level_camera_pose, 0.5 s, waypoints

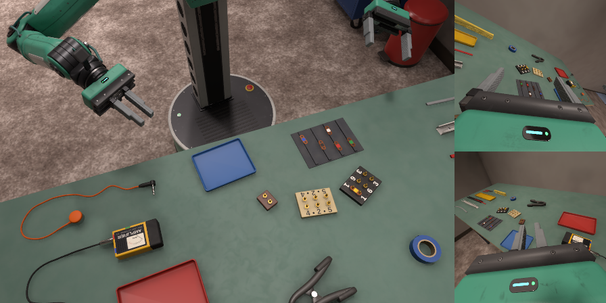R -204 561 424, 77 30 -56, -57 -5 -82, 19. L 388 595 646, -12 20 -97, -92 -40 3, 110. Camera 1646, -3 86 51, 100 4 0
R449640356577530444443495418019 L597649412488520403408460503110

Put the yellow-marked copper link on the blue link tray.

R493653352568548445438498421019
